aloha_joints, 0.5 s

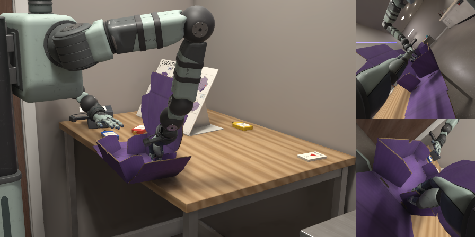R joints 108 26 7 121 -25 7 -113, 351 -125 807, 11 3 -99, 11 99 5, 0, tips 14 34 104, 19 45 106, 4 44 104, -10 42 101. L joints 86 63 31 104 -17 -41 -131, 322 180 814, 0 -54 -84, -4 84 -54, 24, tips 46 -87 62, 23 -120 81, 4 -127 89, -15 -121 82. Torso joints 760. Base. Camera -357 -1296 1307, 54 81 -25, 83 -55 1
[1.498, 1.094, 0.542, 1.808, -0.302, -0.721, -2.284, 0.29, 0.046, -0.087, 0.062, 0.023, -0.120, 0.081, 0.004, -0.127, 0.089, -0.015, -0.121, 0.082, 1.884, 0.462, 0.127, 2.113, -0.433, 0.120, -1.970, 0.00, 0.014, 0.034, 0.104, 0.019, 0.045, 0.106, 0.004, 0.044, 0.104, -0.010, 0.042, 0.101, 0.760, 0.000, 0.000, 0.000]

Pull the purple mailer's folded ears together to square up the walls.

[1.332, 0.948, 0.638, 1.691, -0.378, -0.721, -2.285, 0.30, 0.047, -0.087, 0.062, 0.023, -0.120, 0.082, 0.004, -0.129, 0.085, -0.015, -0.121, 0.082, 1.885, 0.463, 0.126, 2.115, -0.433, 0.119, -1.970, 0.00, 0.016, 0.055, 0.095, 0.017, 0.031, 0.099, 0.004, 0.039, 0.102, -0.010, 0.042, 0.101, 0.760, 0.000, 0.000, 0.000]
